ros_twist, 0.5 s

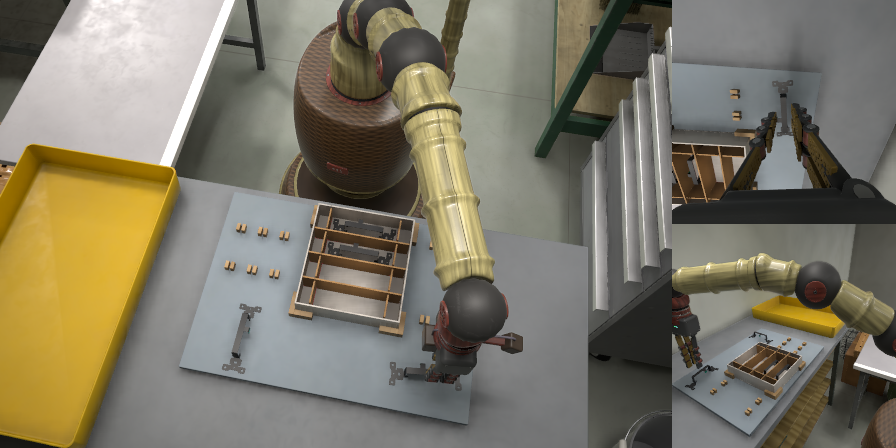R 719 383 922, 0 0 -100, 96 28 0, 24. Base. Camera 1030 310 1935, -44 -16 -88, -36 93 0

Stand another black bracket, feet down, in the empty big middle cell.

twist: {linear: {x: -0.003, y: 0.001, z: -0.046}, angular: {x: 0.00, y: 0.00, z: 0.00}}
gripper: {position: 0.024}
cmd_vel: {linear: {x: 0.000, y: 0.000}, angular: {z: 0.000}}
